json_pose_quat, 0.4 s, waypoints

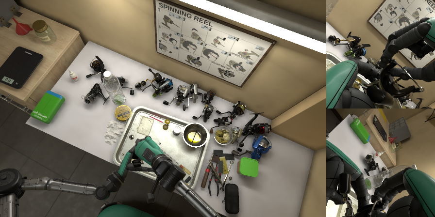R 526 35 224, 41 13 -90, 16 96 22, 8, tips 15 35 124, 25 59 125, 6 57 125, -10 43 56, -22 42 51. L 502 11 174, 50 -85 -16, -87 -50 -2, 84, tips 15 6 125, 23 -91 126, 6 -97 126, -10 -43 56, -22 -42 51. Base. Camera 399 -78 1039, 34 12 -93, 35 -94 0
{"right": {"position": [0.526, 0.035, 0.224], "rotation": [0.204, 0.101, 0.969, 0.091], "gripper": 0.008, "thumb": [0.015, 0.035, 0.124], "index": [0.025, 0.059, 0.125], "middle": [0.006, 0.057, 0.125], "ring": [-0.010, 0.043, 0.056], "little": [-0.022, 0.042, 0.051]}, "left": {"position": [0.502, 0.011, 0.174], "rotation": [0.320, 0.656, -0.385, 0.566], "gripper": 0.084, "thumb": [0.015, 0.006, 0.125], "index": [0.023, -0.091, 0.126], "middle": [0.006, -0.097, 0.126], "ring": [-0.010, -0.043, 0.056], "little": [-0.022, -0.042, 0.051]}, "base": [0.000, 0.000, 0.000]}

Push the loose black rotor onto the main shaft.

{"right": {"position": [0.521, 0.035, 0.236], "thumb": [0.016, 0.035, 0.124], "index": [0.025, 0.058, 0.125], "middle": [0.006, 0.059, 0.125], "ring": [-0.010, 0.041, 0.059], "little": [-0.021, 0.040, 0.053]}, "left": {"position": [0.501, 0.012, 0.175], "rotation": [0.319, 0.656, -0.385, 0.566], "gripper": 0.069, "thumb": [0.017, -0.028, 0.127], "index": [0.023, -0.075, 0.126], "middle": [0.006, -0.081, 0.126], "ring": [-0.011, -0.042, 0.056]}}
